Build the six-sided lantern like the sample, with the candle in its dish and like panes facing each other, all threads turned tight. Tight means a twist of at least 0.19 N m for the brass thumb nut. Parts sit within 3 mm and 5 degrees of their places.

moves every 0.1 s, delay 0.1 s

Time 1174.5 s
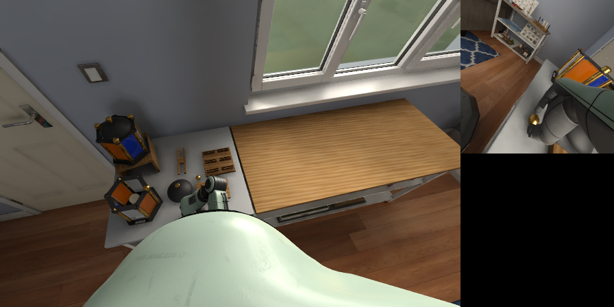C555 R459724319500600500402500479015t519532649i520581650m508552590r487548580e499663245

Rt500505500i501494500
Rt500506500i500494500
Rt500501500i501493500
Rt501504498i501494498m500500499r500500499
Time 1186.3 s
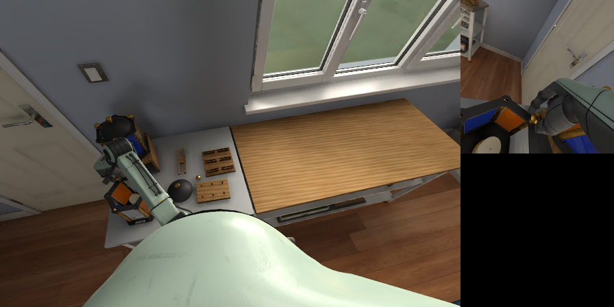C555 R378681347500600500405500530000t504544649i535568650m508553585r487550575e464649282

Rt509503499i495496498
Rt510504499i494496498
Rt511504499i494495498
Rt511505498i493495497
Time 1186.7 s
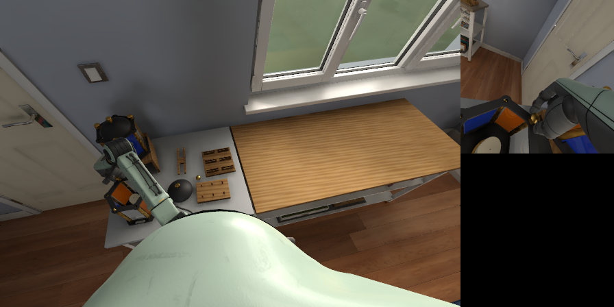C555 R378681347500600500405500530003t508541649i531572651m508553585r487550575e464648282

Rt511507498i494494498
Rt510508497i495493497
hold
Rt503498500i498503500
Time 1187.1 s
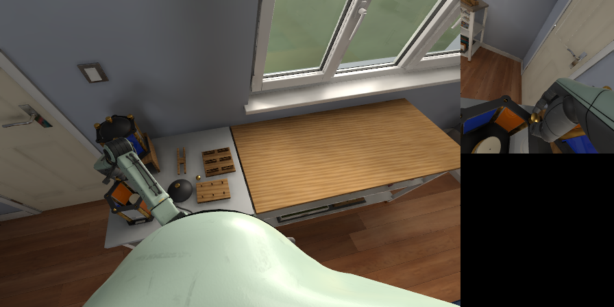C555 R378681347500600500405500530008t516537649i523575651m508553585r487550575e464648282

Rt501495500i499505500
Rt499496500i501505500
Rt493498500i507502500
Rt487504500i513497500
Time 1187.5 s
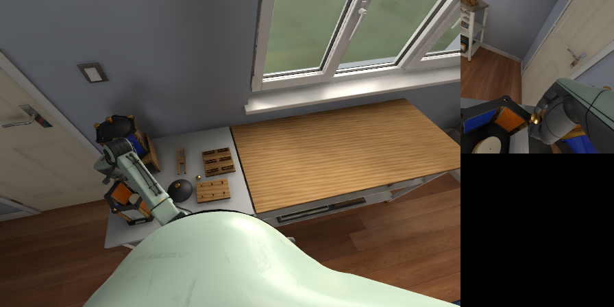C555 R378681347500600500405500530014t518533649i521579650m508553585r487550575e464649282

Rt485508500i515492500
Rt489509500i510491500
Rt497509499i502491499
Rt504510499i496491498
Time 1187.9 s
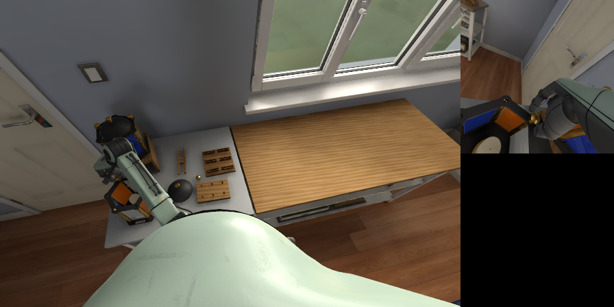C555 R378681347500600500405500530004t502540649i538572651m508553585r487550575e464649282

Rt508510499i494491498
Rt508505500i496494499
Rt508504500i496495499
Rt509503500i496496498
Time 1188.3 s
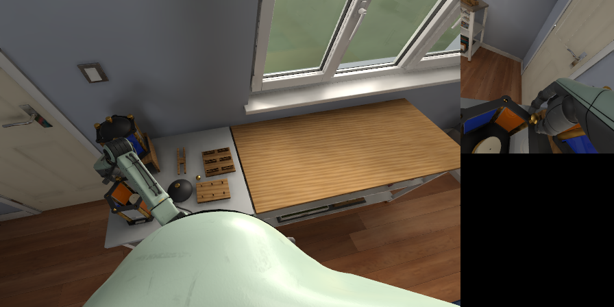C555 R378681347500600500405500530000t504544649i534569650m508553585r487550575e464649282

Rt510503499i494496497
Rt511504498i494496497
Rt512505498i493495497
Rt512506498i494494498
